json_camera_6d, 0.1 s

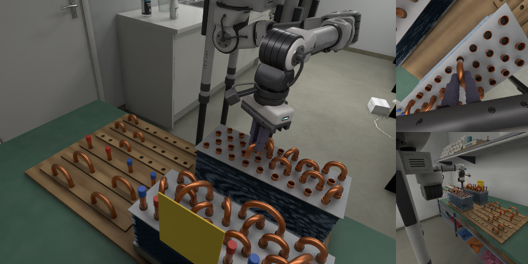R 139 27 602, -7 80 60, -46 -56 70, 12. Base. Camera 596, 7 -80 -59
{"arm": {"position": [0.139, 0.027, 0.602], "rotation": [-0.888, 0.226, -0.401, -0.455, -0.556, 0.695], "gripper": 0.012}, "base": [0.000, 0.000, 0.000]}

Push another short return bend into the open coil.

{"arm": {"position": [0.139, 0.032, 0.605], "rotation": [-0.889, 0.225, -0.399, -0.454, -0.553, 0.698], "gripper": 0.000}, "base": [0.000, 0.000, 0.000]}
